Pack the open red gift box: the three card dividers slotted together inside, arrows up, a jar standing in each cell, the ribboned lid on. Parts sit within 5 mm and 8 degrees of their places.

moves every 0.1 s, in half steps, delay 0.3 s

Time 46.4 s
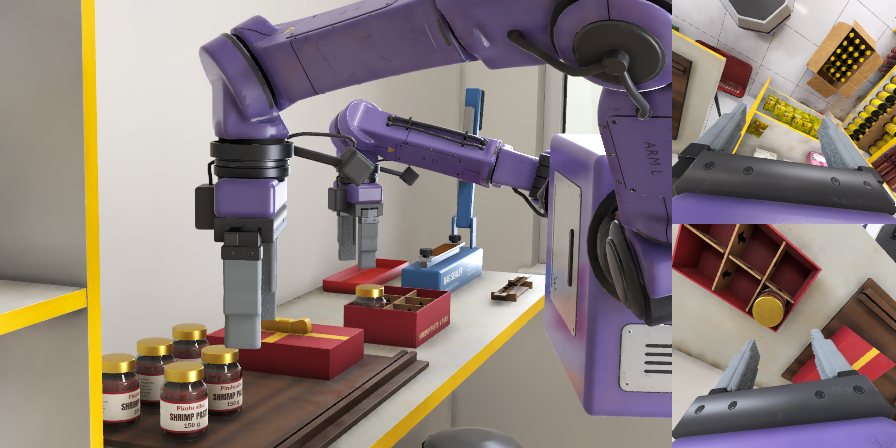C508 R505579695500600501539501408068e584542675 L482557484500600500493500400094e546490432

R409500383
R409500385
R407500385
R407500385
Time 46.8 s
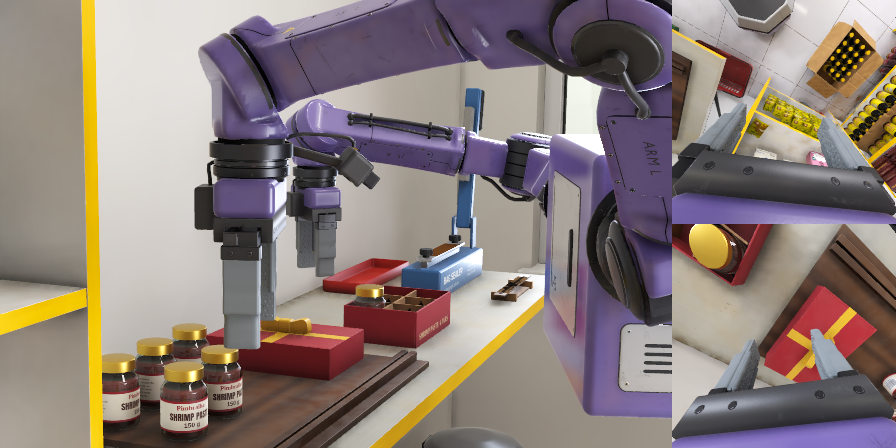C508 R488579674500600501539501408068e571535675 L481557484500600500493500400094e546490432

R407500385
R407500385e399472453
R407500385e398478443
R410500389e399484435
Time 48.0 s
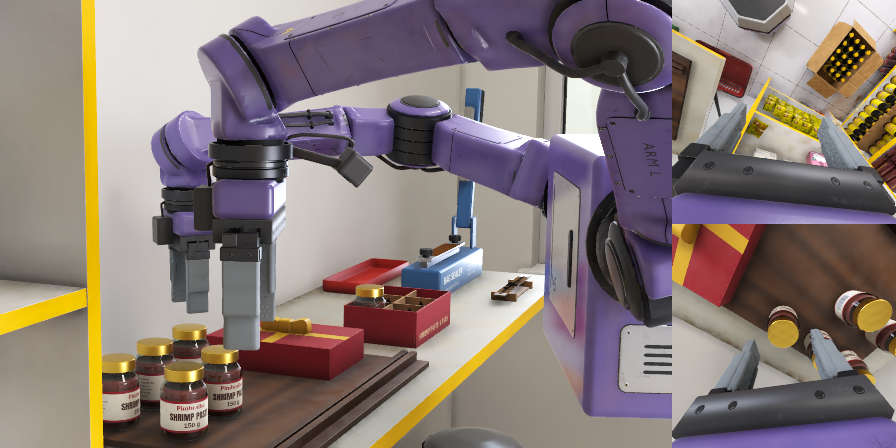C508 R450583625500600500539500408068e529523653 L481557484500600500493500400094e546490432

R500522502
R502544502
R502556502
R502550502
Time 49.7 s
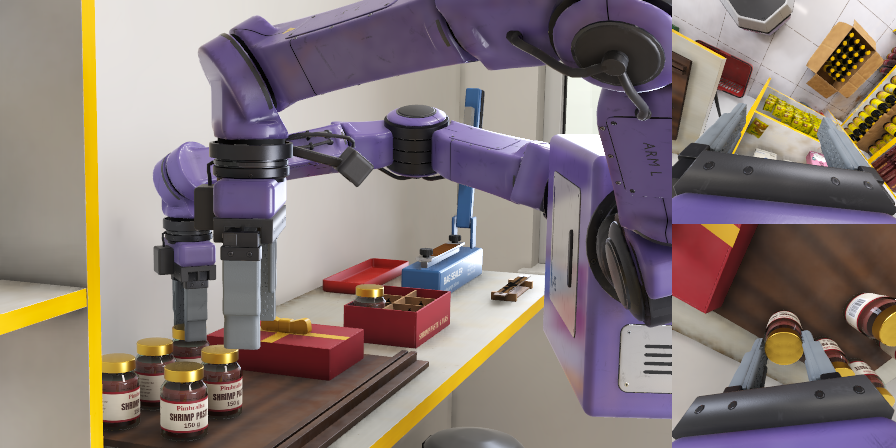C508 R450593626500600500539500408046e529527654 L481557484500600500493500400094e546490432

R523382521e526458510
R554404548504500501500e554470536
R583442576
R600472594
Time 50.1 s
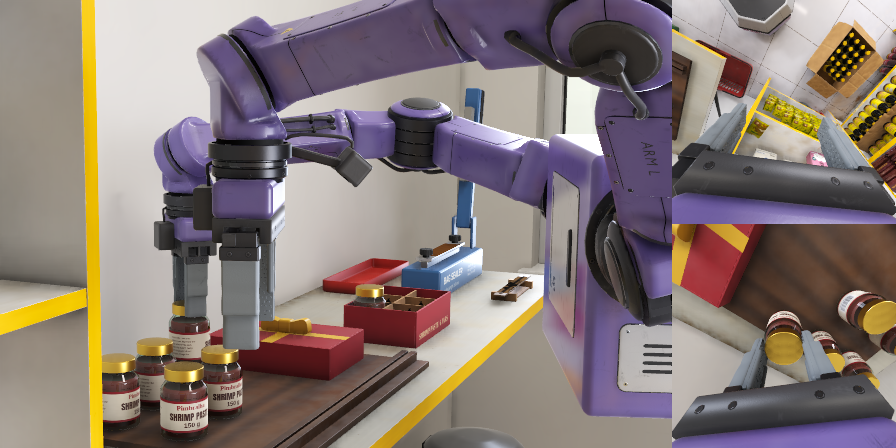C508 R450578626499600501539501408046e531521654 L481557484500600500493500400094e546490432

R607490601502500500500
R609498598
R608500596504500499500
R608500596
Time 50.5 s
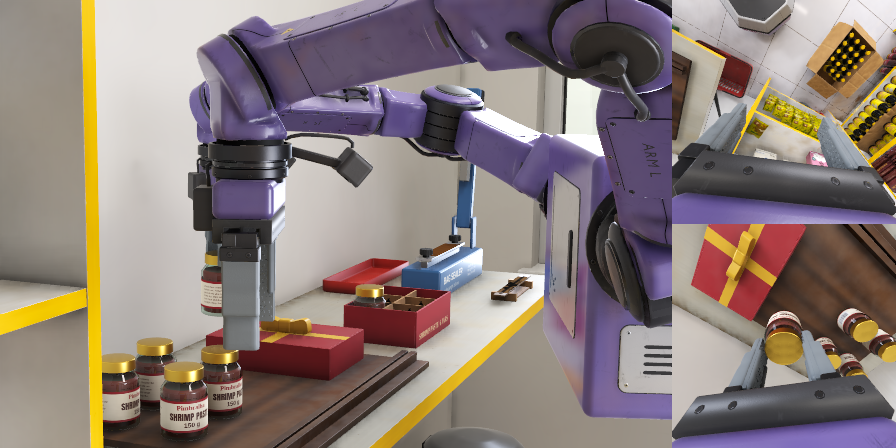C508 R467568643498600503539503408046e548521666 L481557484500600500493500400094e546490432

R609500598504500499500
R609500600
R609500600
R607500599502500500500e593572500
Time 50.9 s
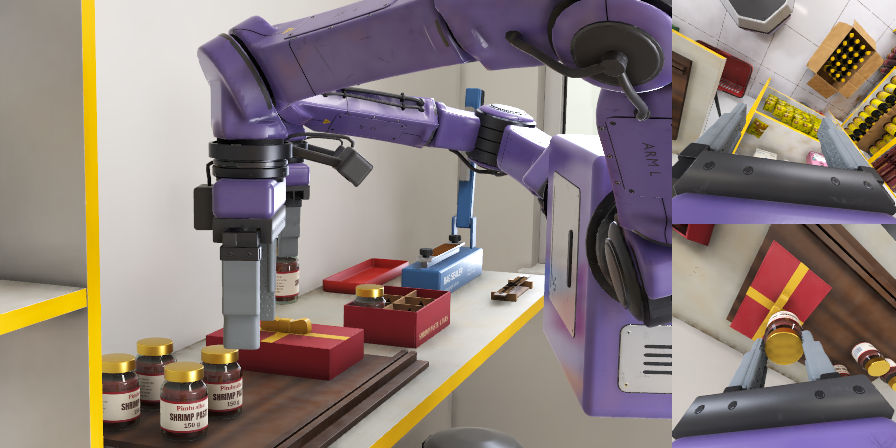C508 R487568661497600505538506408046e569531674 L481557484500600500493500400094e546490432

R607500599504500499500
R609500598504500499500
R606500597504500499500e576540482
R602500593e572524481
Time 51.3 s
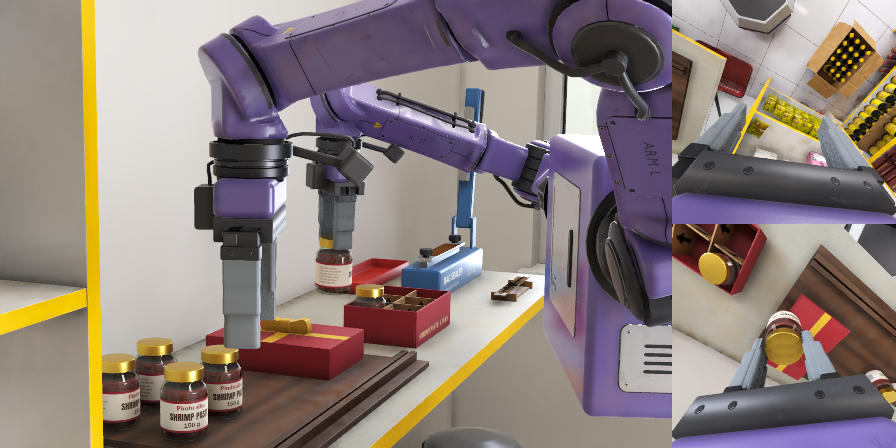C508 R507568679497600506538507408046e586545675 L481557484500600500493500400094e546490432

R585506578504500499500e560508482
R559514553e546506485
R533516529e529504489
R514510512
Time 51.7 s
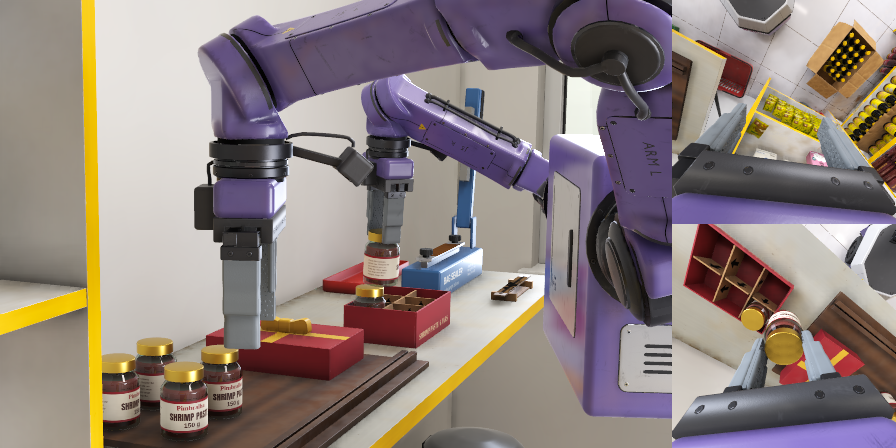C508 R523568695497600508538509408046e599551671 L481557484500600500493500400094e546490432

hold
hold
hold
hold
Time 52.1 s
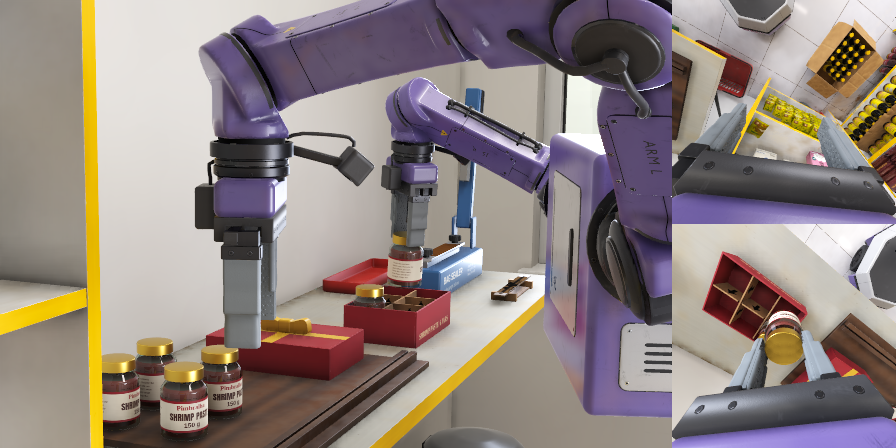C508 R529571700497600509538510408046e603551670 L481557484500600500493500400094e546490432

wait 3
R500528500
R500556502
R502558502
R502536500
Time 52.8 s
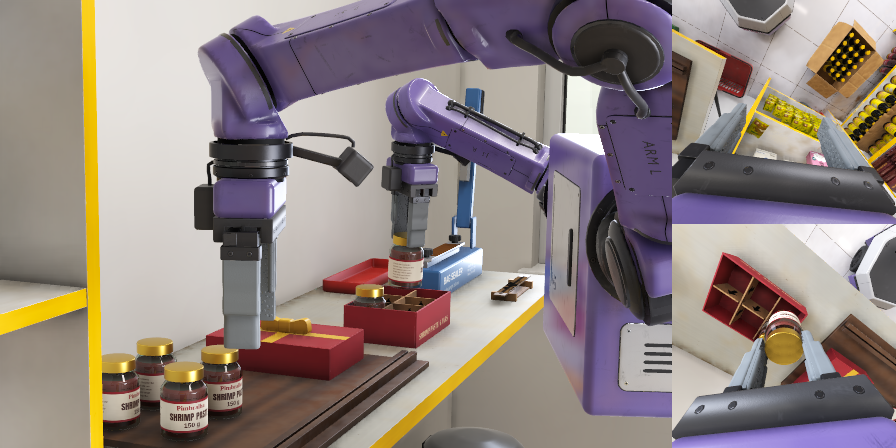C508 R529572700497600509538510408046e603552670 L481557484500600500493500400094e546490432

R501516496
R501508492
R501508494
R502514498498502500500
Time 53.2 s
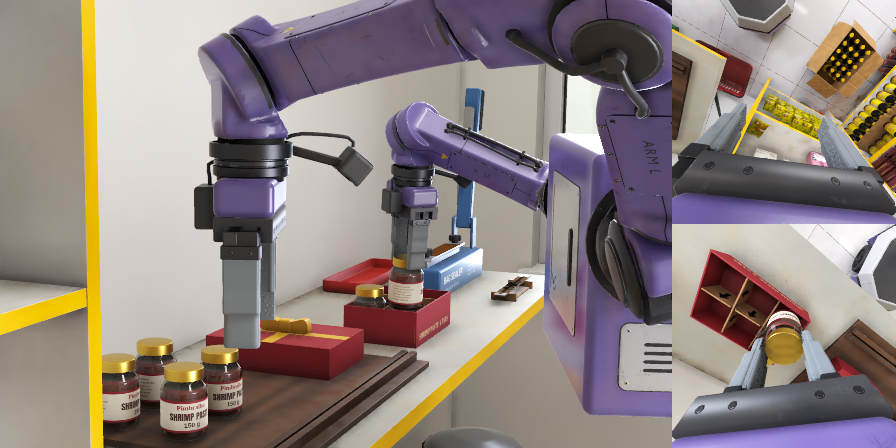C508 R529581700497600509538509408046e605556668 L481557484500600500493500400094e546490432

R499532506491502497500
R498548510487500494500
R498556510487500494500
R497552507489500496500
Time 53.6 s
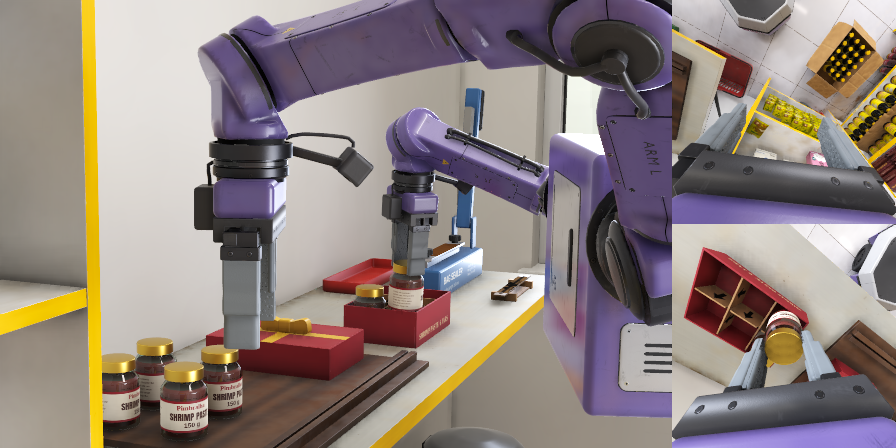C508 R529585701498600506538506408046e605557668 L481557484500600500493500400094e546490432

R498532502
hold
hold
hold
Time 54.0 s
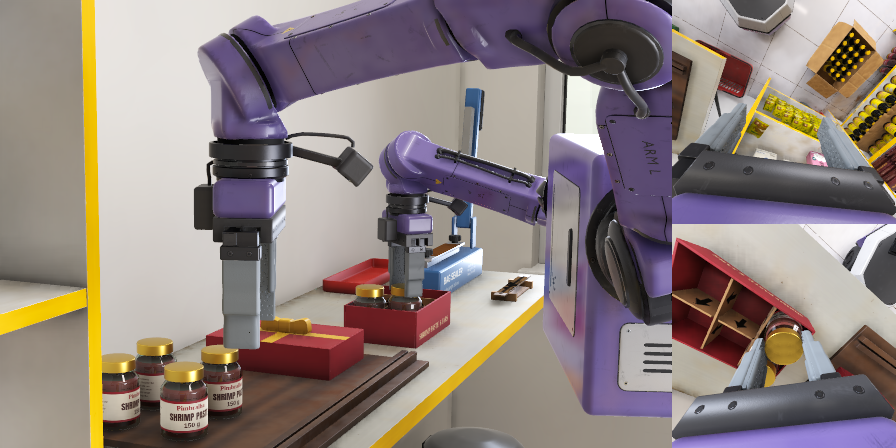C508 R529594702500600500538500408046e603558668 L481557484500600500493500400094e546490432

hold
R500500500500500500522
hold
hold
hold
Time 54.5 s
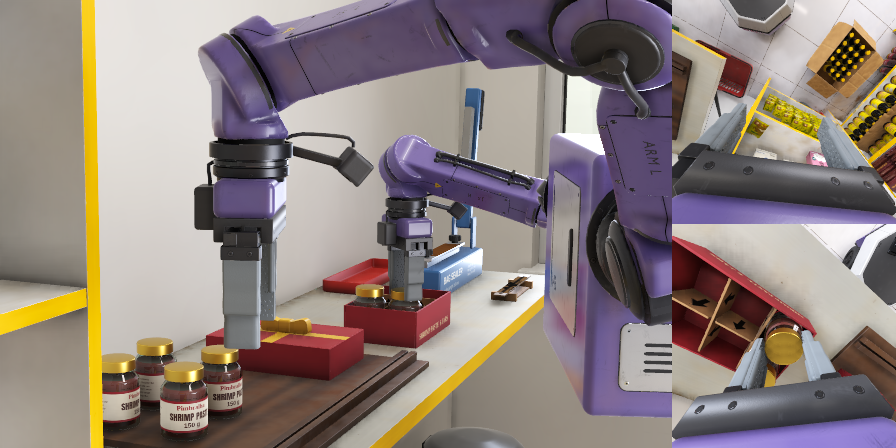C508 R529594702500600500538500408047e603558668 L481557484500600500493500400094e546490432

R500484500
R500458500
R492434485
R473424458
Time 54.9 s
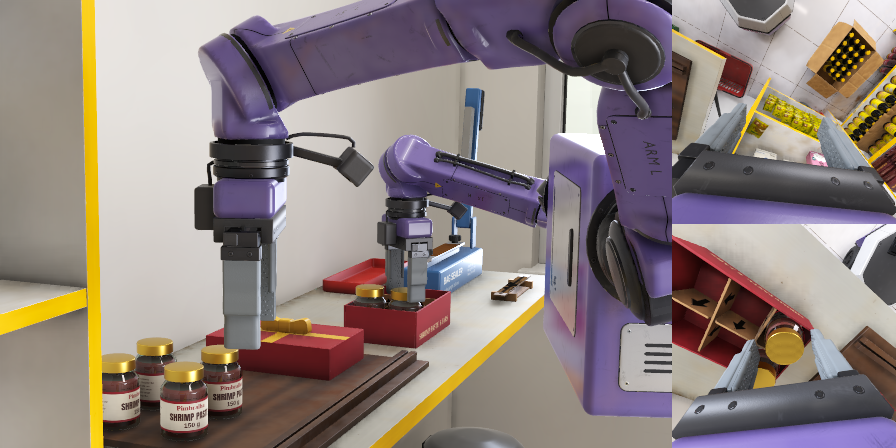C508 R529593702500600500538500408068e603558668 L481557484500600500493500400094e546490432

R453438422e472464517
R435464395e466474515
R424488378
R419498371
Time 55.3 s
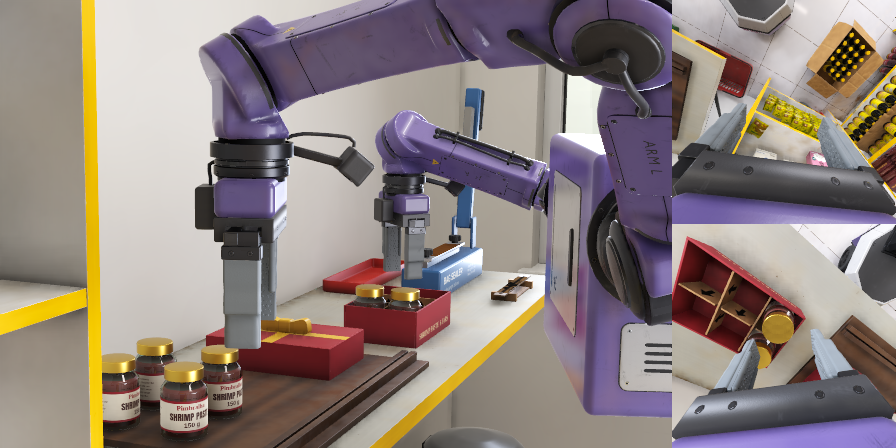C508 R523580693500600500538500408068e601552671 L482557484500600500493500400094e546490432

R419500369
R419500369
R419500369
R419500369
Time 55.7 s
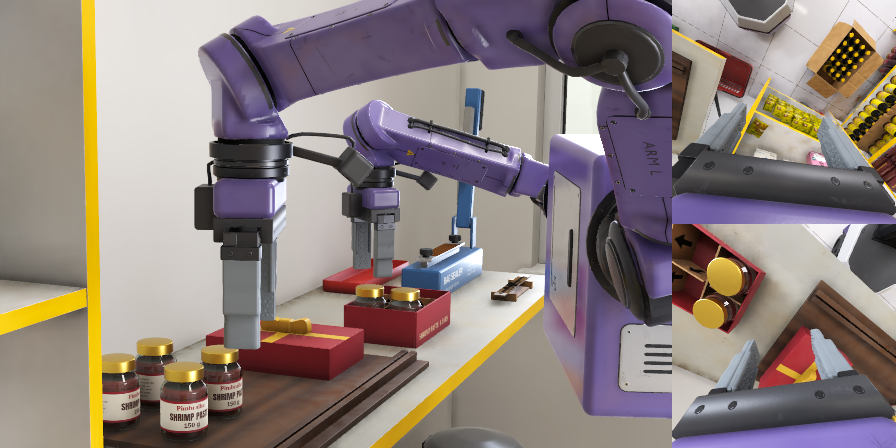C508 R510579672500600500538500408068e591546674 L481557484500600500493500400094e546490432

R419500371
R419502371
R419500371
R417500369500500502500
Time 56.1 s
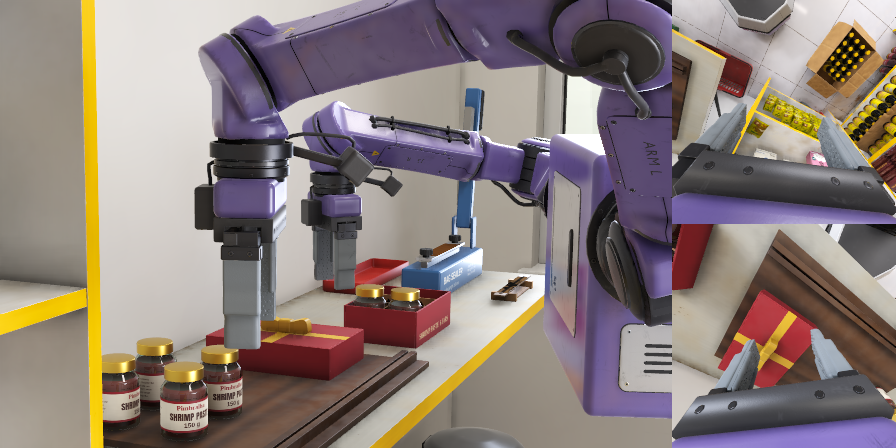C508 R494579645501600500538500408068e574536675 L481557484500600500493500400094e546490432

R417500369e377456451
R417500369e379462438
R419500371e386470429
R420498377e392476420
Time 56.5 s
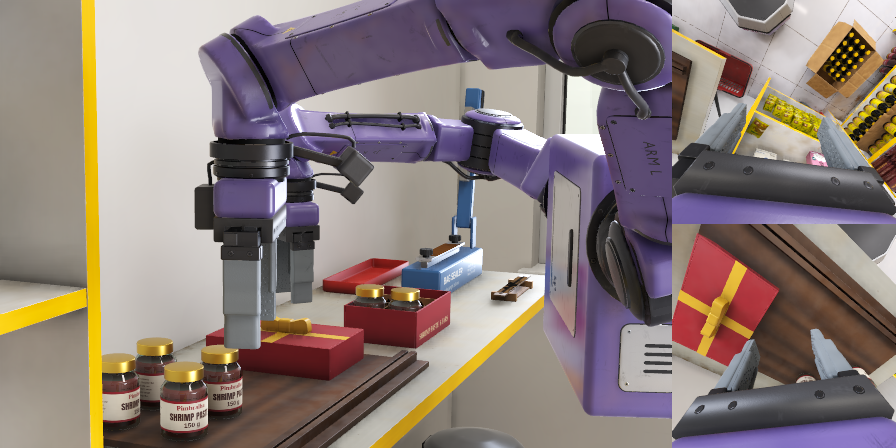C508 R481579624501600501538500408068e551526668 L481557484500600500493500400094e546490432

R433506395
R452518429
R474520462
R488512488
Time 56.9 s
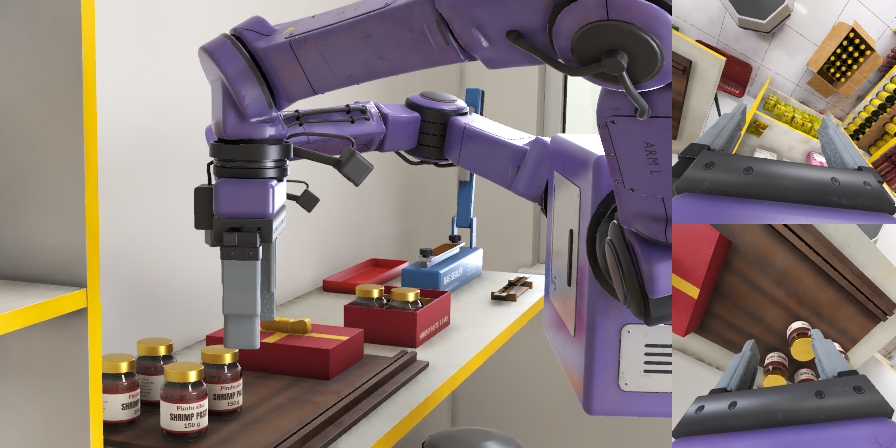C508 R466580599501600500539500408068e531521654 L481557484500600500493500400094e546490432

R496504499
hold
hold
hold
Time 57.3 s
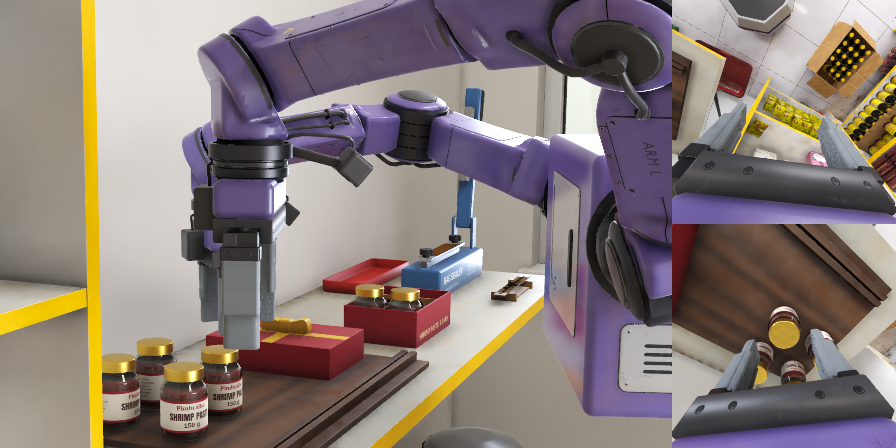C508 R464582596500600500538500408068e527522650 L481557484500600500493500400094e546490432

R500500500
hold
R500500502
hold
hold
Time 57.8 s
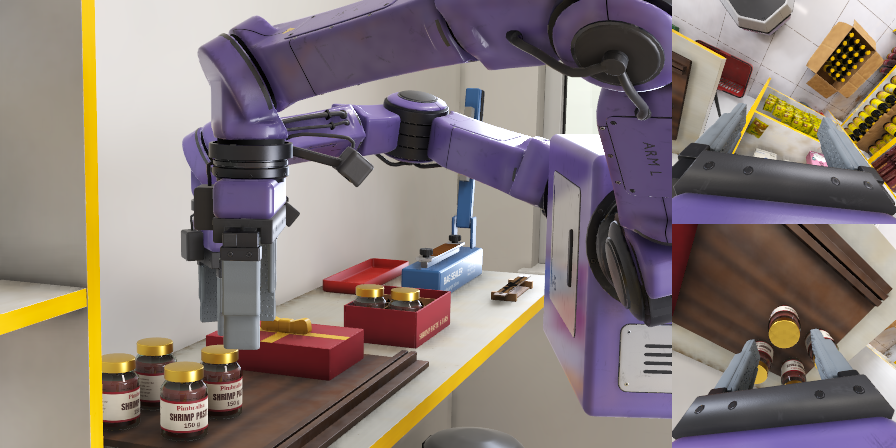C508 R464583596500600500538500408068e527522651 L481557484500600500493500400094e546490432

hold
R500522500500502500500
R500544498
R502556498
R500548500
R500530500
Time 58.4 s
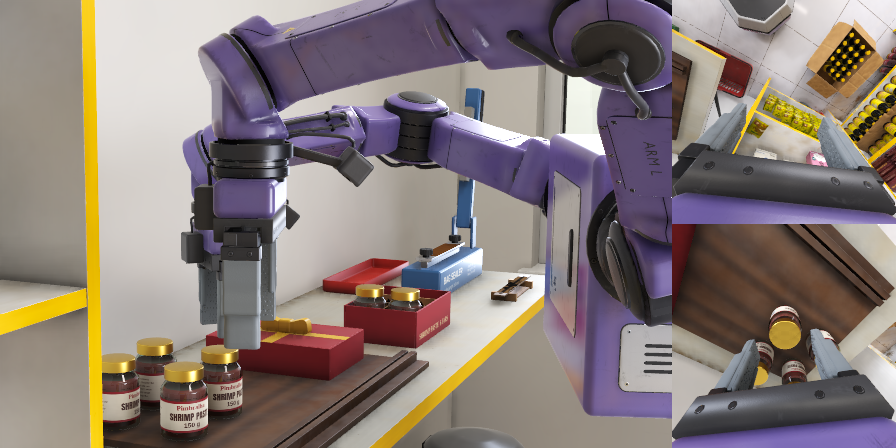C508 R464586596500600500538500407068e527523651 L482557484500600500493500400094e546490432

hold
hold
hold
hold
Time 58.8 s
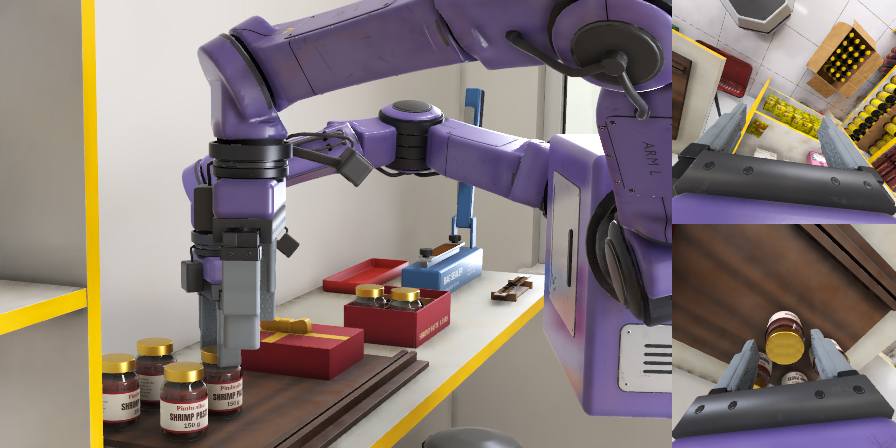C508 R463593596500600500538500407068e526525651 L481557484500600500493500400094e546490432

R500500500500500500460
R500500500500500500460
R502500500500500500460
R502500500500500500490
R500484500500500500490e502498502
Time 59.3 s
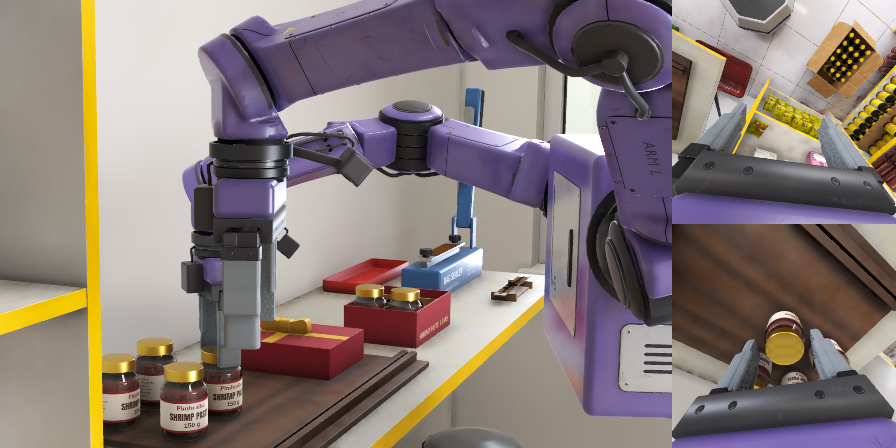C508 R463593596500600500538500407046e526525651 L481557484500600500493500400094e546490432

R500456500500500500490e504488501
R501416504e510470500
R506378511502500498500e516450499
R521378541e533454515
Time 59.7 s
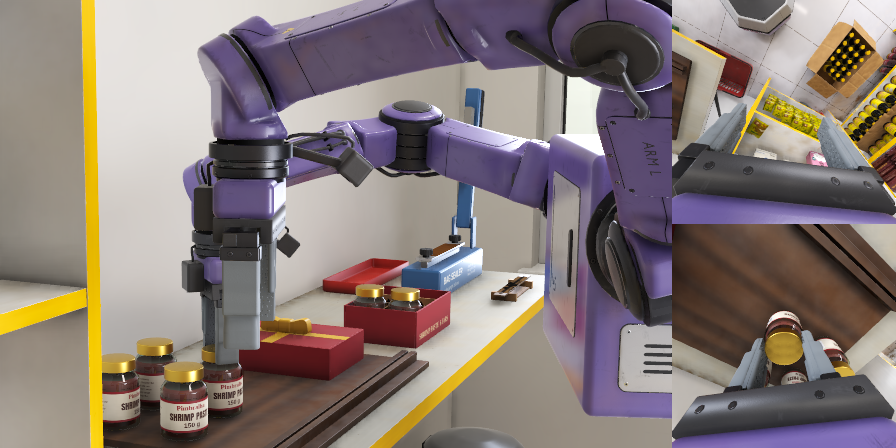C508 R463590596500600500538500407046e526525651 L481557484500600500493500400094e546490432

R537408583503500495500e557472542
R553452621e579498565
R563480642501500496500e592518573
R568494647501500496500e598530570
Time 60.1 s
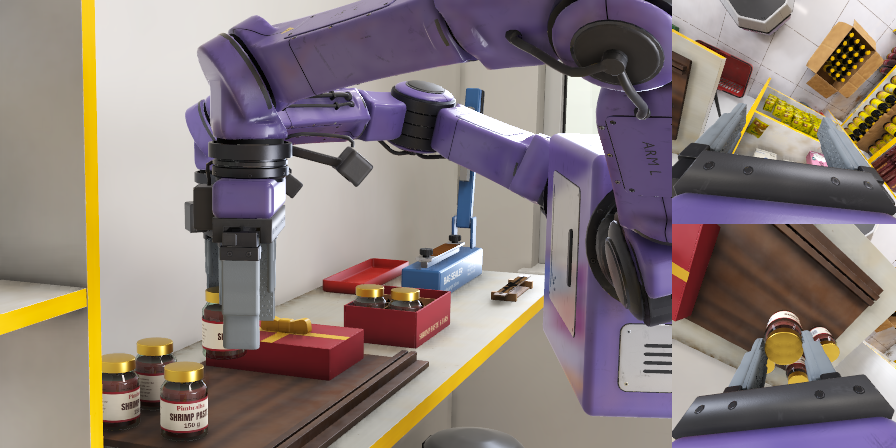C508 R468569606502600502538501407046e532517654 L481557484500600500493500400094e546490432

R567498645503500495500e594540560
R567498643503500495500
R567498643503498495500
R565498646501500496500
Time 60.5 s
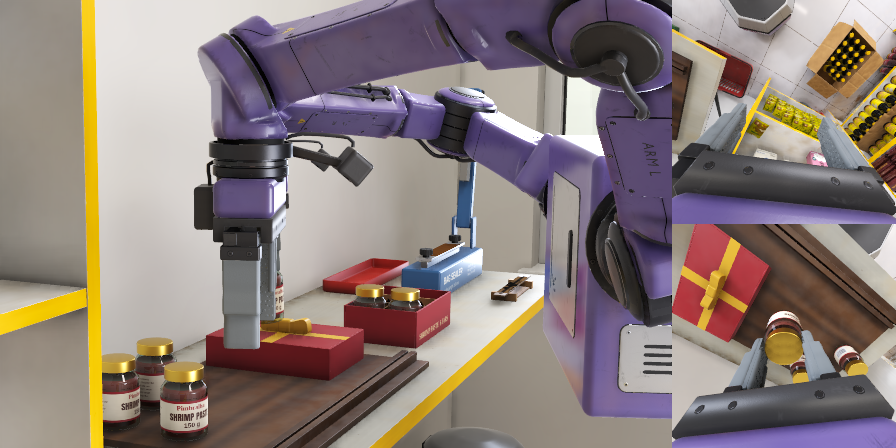C508 R479568633504600503538501407046e550522667 L481557484500600500493500400094e546490432

R565500646501500496500
R565500646503500495500
R565500646503500495500
R565498646503500495500
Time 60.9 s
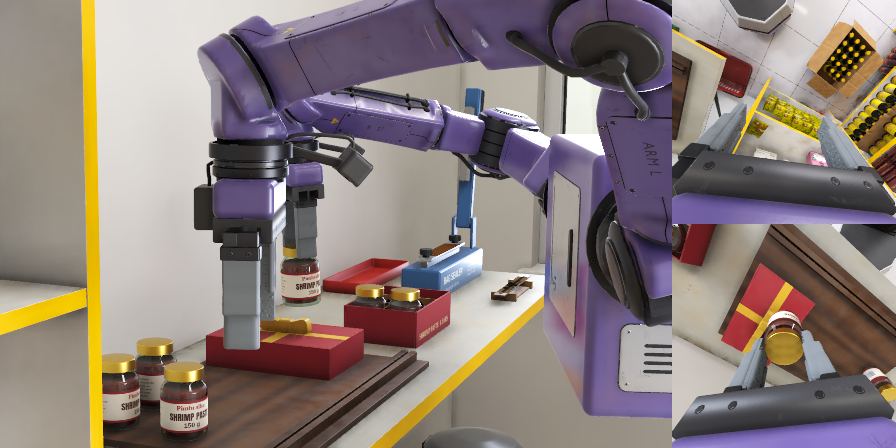C508 R491568659506600504538501407046e567530674 L481557484500600500493500400094e546490432

R567498645503500495500
R567498645503500495500
R565500646503500495500
R563500644
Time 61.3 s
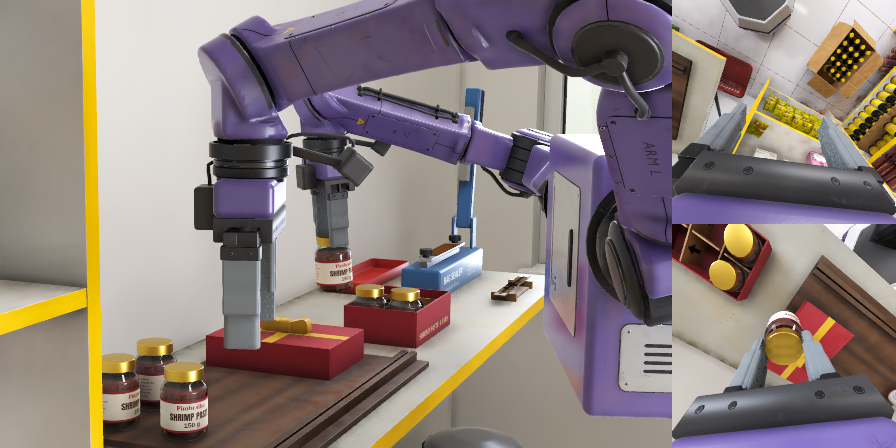C508 R503568686508600505538502407046e577537675 L481557484500600500493500400094e546490432

R563498640504500497500
R555504619504500497500
R540514585
R524518547
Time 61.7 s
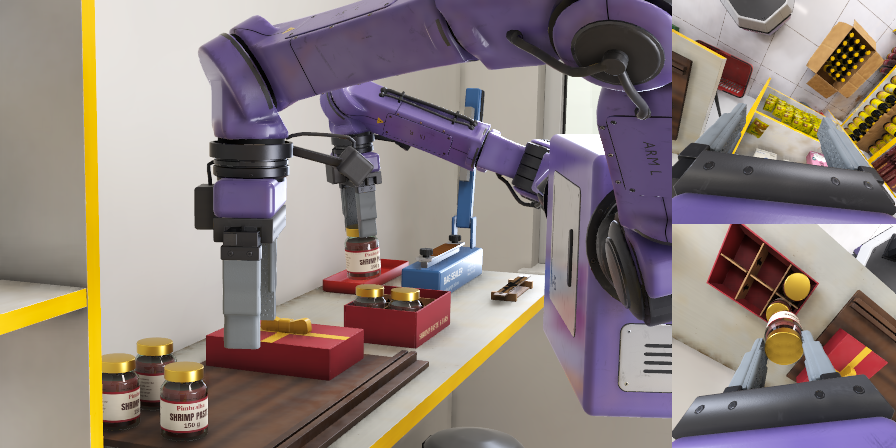C508 R513568709510599506538502407046e581540675 L481557484500600500493500400094e546490432

hold
R503502506
hold
hold
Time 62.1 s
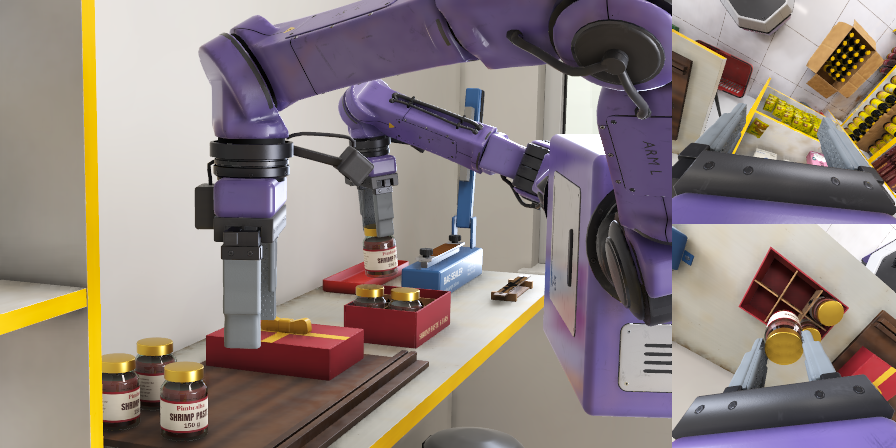C508 R519571721511599507538502407046e581541675 L481557484500600500493500400094e546490432

hold
R502532500502498498500
R502560500
R502562500
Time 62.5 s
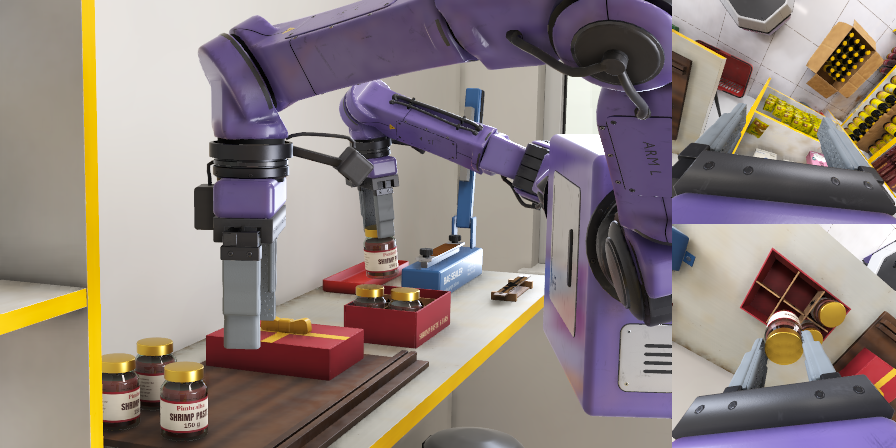C508 R519571721511599507538502407046e581541675 L481557484500600500493500400094e546490432

R500538500
R497518496
R495508495
R497506496
